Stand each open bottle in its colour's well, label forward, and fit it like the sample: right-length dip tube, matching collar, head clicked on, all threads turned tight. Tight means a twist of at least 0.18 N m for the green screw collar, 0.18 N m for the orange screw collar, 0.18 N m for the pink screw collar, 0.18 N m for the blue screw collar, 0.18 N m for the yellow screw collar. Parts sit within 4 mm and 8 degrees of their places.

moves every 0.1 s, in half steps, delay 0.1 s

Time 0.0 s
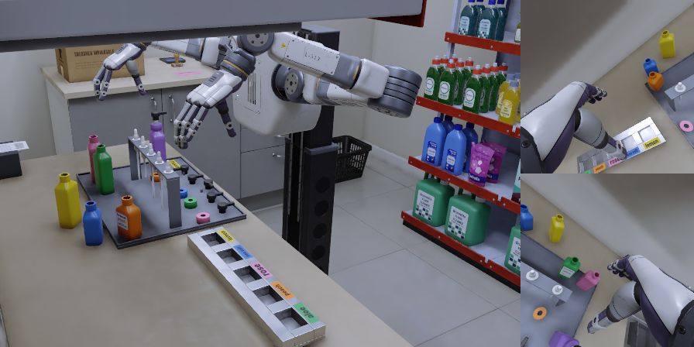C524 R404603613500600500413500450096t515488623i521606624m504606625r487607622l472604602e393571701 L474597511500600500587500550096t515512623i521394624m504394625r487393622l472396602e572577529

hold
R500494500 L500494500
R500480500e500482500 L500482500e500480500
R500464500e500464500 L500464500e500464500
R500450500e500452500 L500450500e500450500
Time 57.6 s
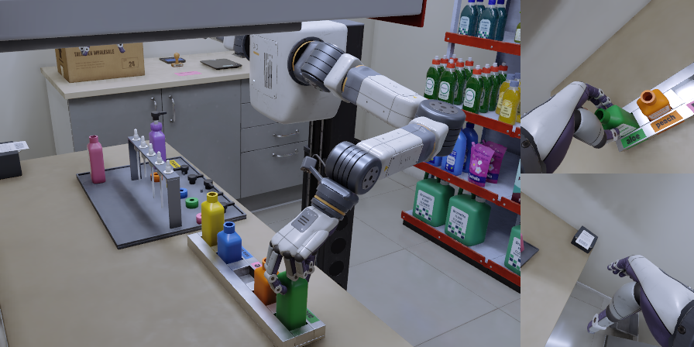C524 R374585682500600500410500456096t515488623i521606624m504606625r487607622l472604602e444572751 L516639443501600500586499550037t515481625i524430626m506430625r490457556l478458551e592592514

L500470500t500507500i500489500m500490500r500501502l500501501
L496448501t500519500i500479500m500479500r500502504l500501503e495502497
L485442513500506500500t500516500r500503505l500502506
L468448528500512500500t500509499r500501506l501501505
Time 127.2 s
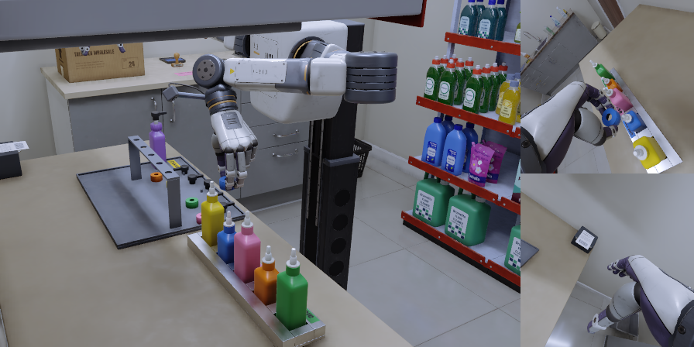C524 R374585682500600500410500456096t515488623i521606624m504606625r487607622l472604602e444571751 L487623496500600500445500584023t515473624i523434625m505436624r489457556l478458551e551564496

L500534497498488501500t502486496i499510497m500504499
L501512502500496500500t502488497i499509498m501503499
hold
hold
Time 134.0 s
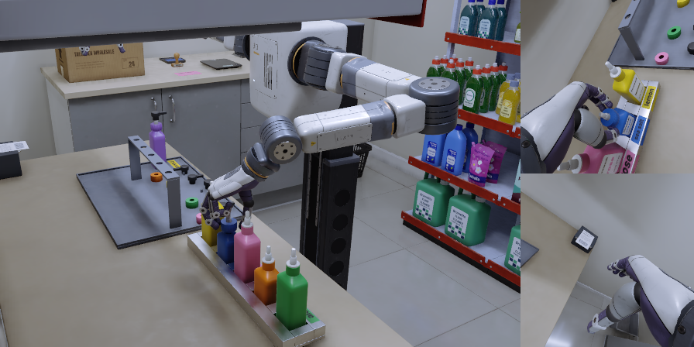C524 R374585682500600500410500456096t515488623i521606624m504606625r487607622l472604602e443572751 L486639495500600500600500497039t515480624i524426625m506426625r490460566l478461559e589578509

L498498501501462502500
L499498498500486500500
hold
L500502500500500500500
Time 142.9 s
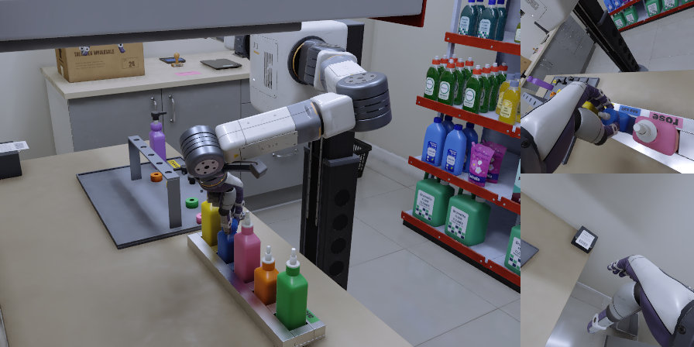C524 R374586682500600500410500456096t515488623i521606624m504606625r487607622l472604602e444571751 L486640495499600500472499404022t520472624i524434625m506435625r489458556l478458551e550573495

L503500500500518500500
L501500502500524500500
L500500500500522500500t490471488
L500500500500516500500
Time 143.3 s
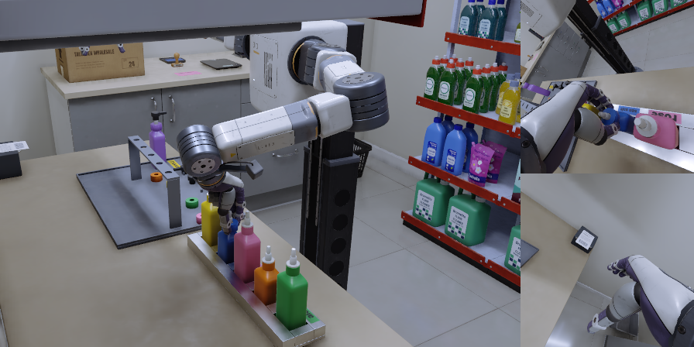C524 R374585682500600500410500456096t515488623i521606624m504606625r487607622l472604602e444571751 L486640495499600500462499408022t520472624i524434625m506435625r489458556l478458551e548573495

hold
Lt488471488
L501500502
Lt495479493i499511497m500509497
L501500502500498500500t496492498i500504499m500503499
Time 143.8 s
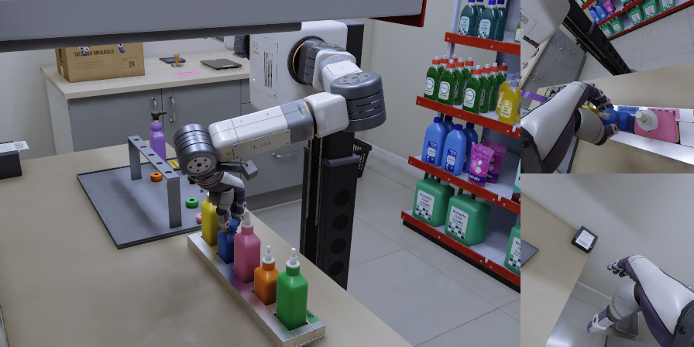C524 R374585682500600500410500456096t515488623i521606624m504606625r487607622l472604602e444571751 L486640495499600500459499409022t520472624i523434625m506435625r489458556l478458551e547573495

L500500500500492500500t500501500i500499500m500499500
L500500500500488500500t499503500i500497500m500497500
L500496500500488500500t499504500i500495500m500495500
L500474500500492500500t497515500i500486500m500485500r500500503l500501501
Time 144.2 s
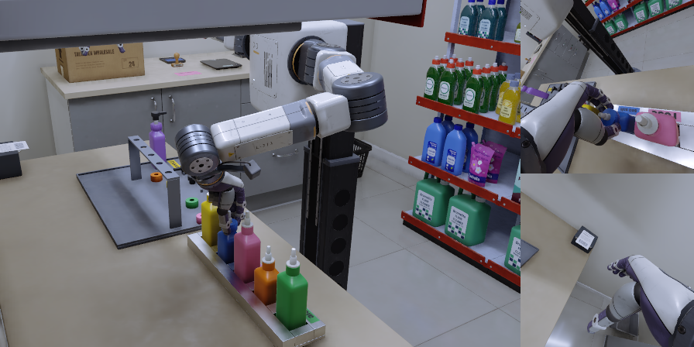C524 R374585682500600500410500456096t515488623i521606624m504606625r487607622l472604602e444571751 L486640495499600500466499406029t520475624i524430625m506431625r489458556l478458551e549574495

L500448500500494500500t496513500i500489500m501487500r500501504l501502505
L500426500500488500500t496508500i500494500m501492500r500500505l500501504
L500416503500474500500m500499500r500500504l500501502
L495418512500456500500r500500503l500500502
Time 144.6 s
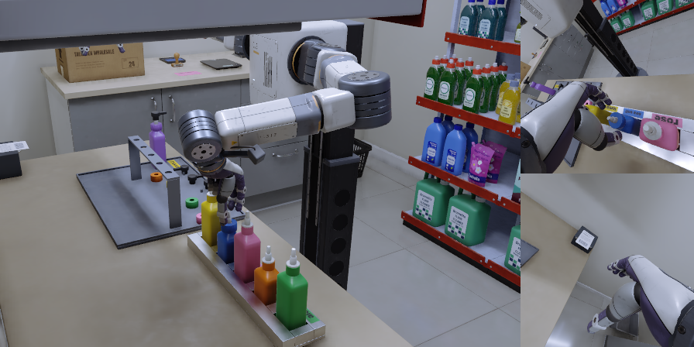C524 R374586682500600500410500456096t515488623i521606624m504606625r487607622l472604602e444571751 L486628495499600499473499404053t516487624i524420625m506419625r490458561l478460555e553572496

L490426528502442499500
L480450550502436499500r500500502
L471476570500436500500l501500502
L464498587500436500500t499500500
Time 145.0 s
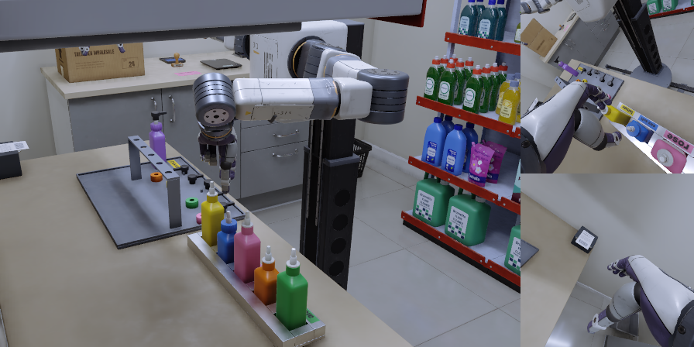C524 R374585682500600500410500456096t515488623i521606624m504606625r487607622l472604602e444571751 L482615504500600499518499402052t516487624i524420625m506420625r490458564l478460557e561571497

L461510598501434502500r500501501
L459518602501434502500l500500501
L456520605500434500500r500501501
L456522605500436500500
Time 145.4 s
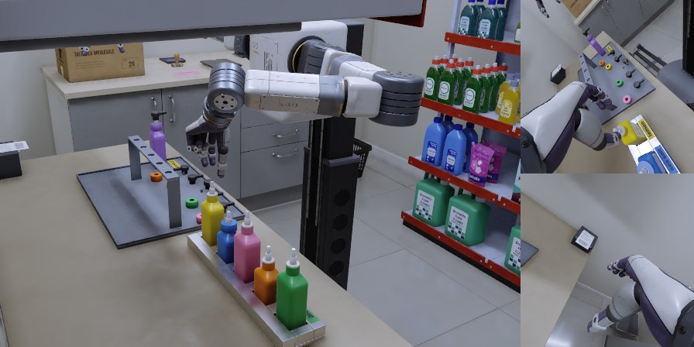C524 R374585682500600500410500456096t515488623i521606624m504606625r487607622l472604602e444571751 L474618525501600499560498420052t515487624i524420625m506420625r490459565l478460559e566573498

L456522605501436502500l501501501
Re502500499 L460520601501440502500e467488492
L462518594501444502500e448484486
L464518590500446503500e427478486
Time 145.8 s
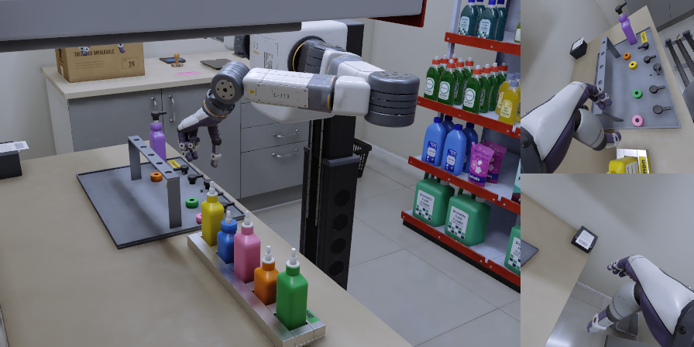C524 R374586682500600500410500456096t515488623i521606624m504606625r487607622l472604602e443572751 L465622545501600499588498452052t515487624i524420625m506420625r490460566l479461560e559571497

L464518587501446502500e400486489
L464516587501446502500
L461516589501444502500
L459518594501442502500
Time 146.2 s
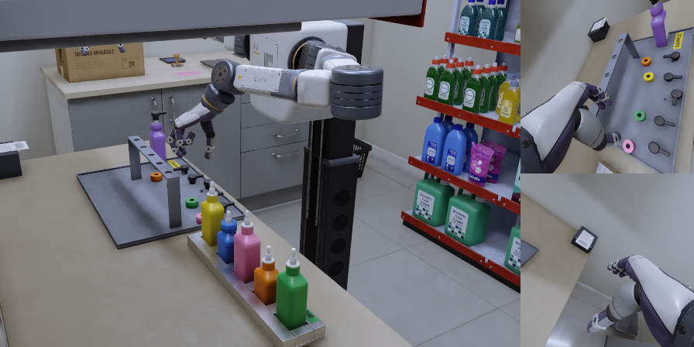C524 R374585682500600500410500456096t515488623i521606624m504606625r487607622l472604602e443572751 L459625561501600499599499483052t515487624i524420625m506420625r490460566l479461560e534568495

L456518599501438502500
L456520602501434502500e284502584
L458524601501434502500e299512611
L462530597500434500500e324526629
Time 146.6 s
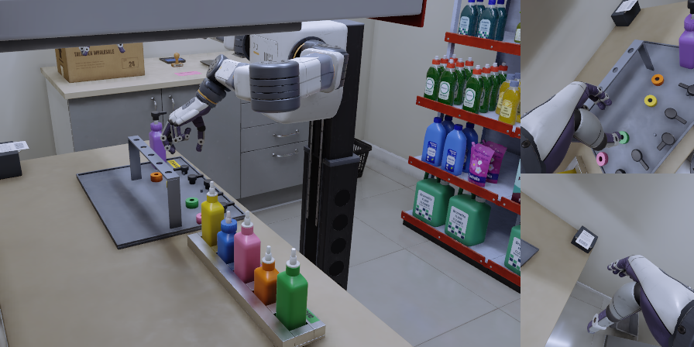C524 R374586682500600500410500456096t515488623i521606624m504606625r487607622l472604602e443572751 L451629580500600500596500527052t515487624i524420625m506420625r490460566l479461560e492569510

L470544582500434500500e361532629
L476560561498436501500e395514617
L485580532498440501500e430526590
L488590508500446500500e462550560
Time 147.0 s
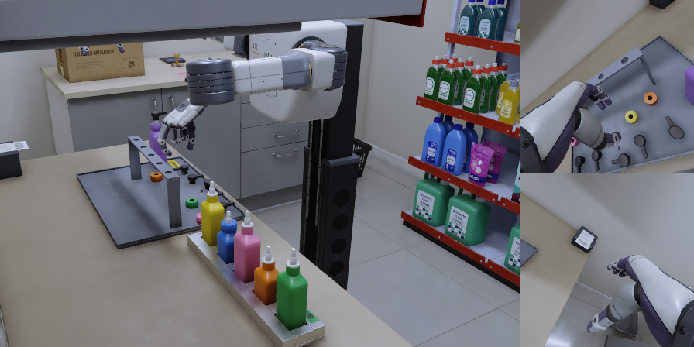C524 R374586682500600500410500456096t515488623i521606624m504606625r487607622l472604602e443572751 L444639596500600500575500567052t515487624i524420625m506420625r490460566l479461560e470574534

L482574489500464500500
L474548483
L481524487
hold
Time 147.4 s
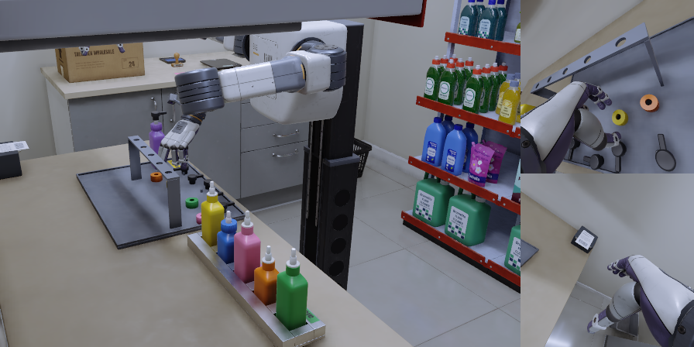C524 R374585682500600500410500456096t515488623i521606624m504606625r487607622l472604602e443572751 L440653594500600500559500581052t515487624i524420625m506420625r490460566l479461560e468581537

L499500498
hold
L500502500t500495500i500505500m500504500
L500514500t500488500i500512500m500512500
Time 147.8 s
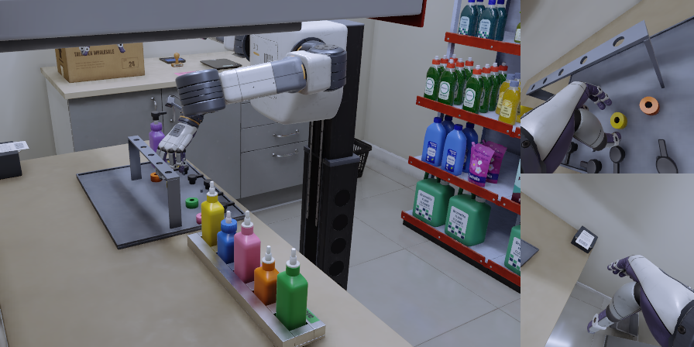C524 R374586682500600500410500456096t515488623i521606624m504606625r487607622l472604602e443572751 L440653594500600499559500581050t515486624i524421625m506421625r490460566l479461560e468582536

L500530500503498500500t500488500i500512500
L500538500t500489500i500512500m500512500
L500536500t500492500i500505500m500505500
L500524500t500501500i500501500m500505500
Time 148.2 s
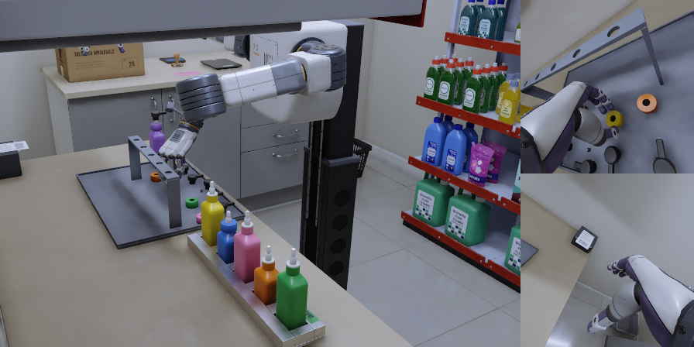C524 R374585682500600500410500456096t515488623i521606624m504606625r487607622l472604602e443572751 L440659594500600501558500581026t515475625i524433626m506434625r490460566l479461560e469586537

Lt501494498i499505498m500501499l500500499
Lt502486496i499509497m500504498r500500497l500500498
Lt502478494i498512497m500507497l501500497
Lt502486496i499508498m500504498r500500497
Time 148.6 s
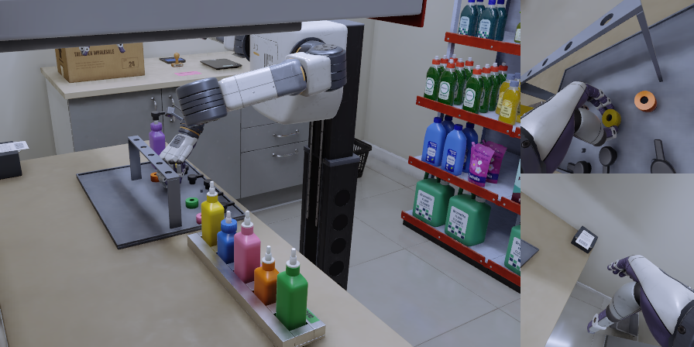C524 R374586682500600500410500456096t515488623i521606624m504606625r487607622l472604602e443572751 L440661594500600501558500581024t514474624i524434625m506435624r490460564l479461558e469587537

L502482506m500504499r500500497l501499497
L506462510e494474505
L510442518t502487497i498509498r500500497l500500498
L516432518r500499497l500500498
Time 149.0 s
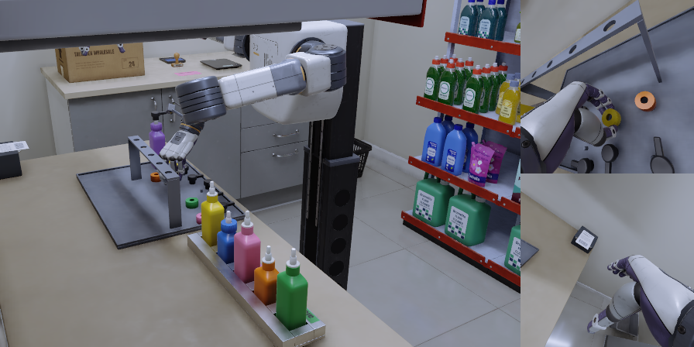C524 R374585682500600500410500456096t515488623i521606624m504606625r487607622l472604602e443572751 L441654595500600501558499581024t514473624i524434626m506435625r490460560l479461555e468583538

L522428486500498500500l500499498
Re499500498 L528432444500496500500t503486496m500505498r500499497l500499498e532440446
L535442412500494500500t503483496i499511497m500506498l500499498e550406430
L539456402499492498500t503485496i499510497m500505498r500499498e562402428
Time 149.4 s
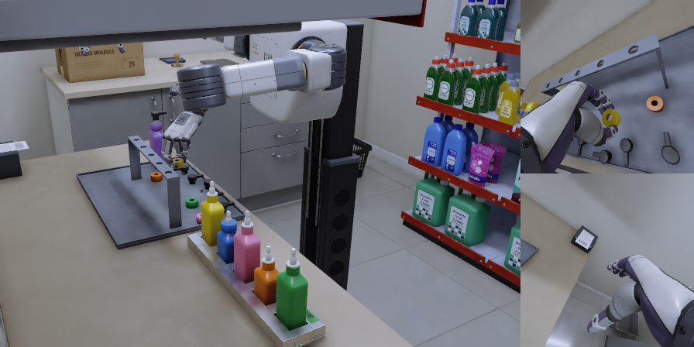C524 R374586682500600500410500456096t515488623i521606624m504606625r487607622l472604602e443572751 L446642590499600501557500582024t515474624i524434626m506435625r490459557l478460552e473570529

L540462399499488498500l500499499e575430424
L539464402500482500500t503484496i498511497r500499499e585460424
L540464399500476500500t503482495m500506498r500499499e593474424
L540466399499472498500t503481494i498512496m500507497e597480429
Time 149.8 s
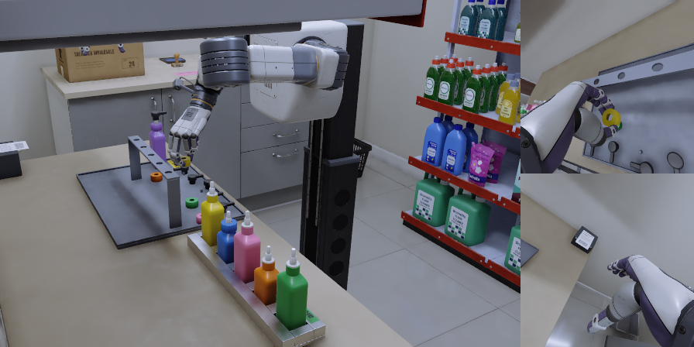C524 R374586682500600500410500456096t515488623i521606624m504606625r487607622l472604602e443572751 L455633566499600501546500589024t515473624i524434626m506435625r490458556l478459551e490560513

L538464398499470498500t503483496i498511497m500506498e602482438
L540464399500466500500t502487497i498509498m500504499e606486448
L539464402500466500500
L540464399499464498500
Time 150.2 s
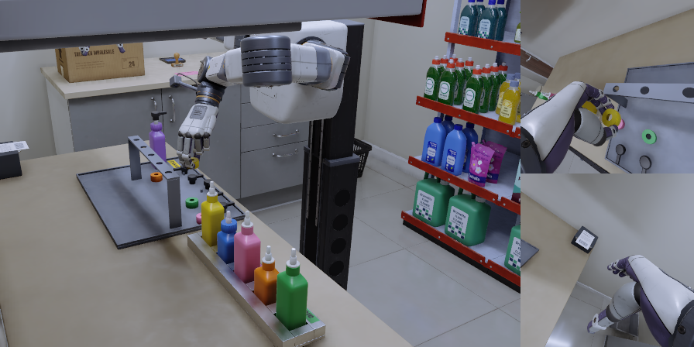C524 R374586682500600500410500456096t515488623i521606624m504606625r487607622l472604602e443572751 L463625546499600501525499597024t515473624i524434626m506435625r490457556l478459551e512557502

L538464398499464498500i499510497m500504498
L538464401500464500500t502486496m500505498
L538466401500464500500t502487497m500504498e598504484
L538472401500462500500i498509497
